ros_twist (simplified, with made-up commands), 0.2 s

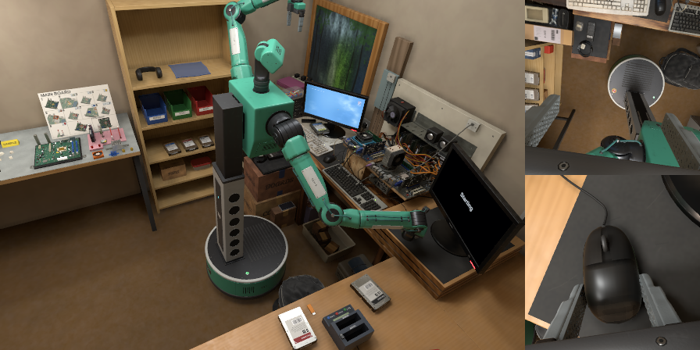R 557 -687 884, 43 25 -87, 50 -86 0, 56. L 391 313 1587, 0 0 -100, 0 -100 0, 110. Base. Camera -584 -1286 2068, 36 68 -64, 90 -43 5

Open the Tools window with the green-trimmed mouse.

right_twist: {linear: {x: 0.000, y: 0.000, z: 0.000}, angular: {x: 0.00, y: 0.00, z: 0.00}}
right_gripper: {position: 0.055}
left_twist: {linear: {x: 0.000, y: 0.000, z: 0.000}, angular: {x: 0.00, y: 0.00, z: 0.00}}
left_gripper: {position: 0.110}
cmd_vel: {linear: {x: 0.000, y: 0.000}, angular: {z: 0.00}}
